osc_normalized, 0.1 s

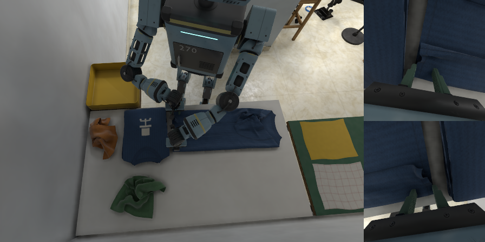R 322 -64 44, -1 0 -100, 31 -95 0, 40. L 532 6 43, 0 0 -100, -31 95 0, 40. Base. Camera 756 90 1114, -34 -9 -94, -26 96 1

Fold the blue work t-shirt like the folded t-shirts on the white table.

[0.000, 0.000, -0.009, 0.000, 0.000, 0.000, 0.26, 0.000, 0.000, -0.010, 0.000, 0.000, 0.000, 0.27, 0.000, 0.000, 0.000]
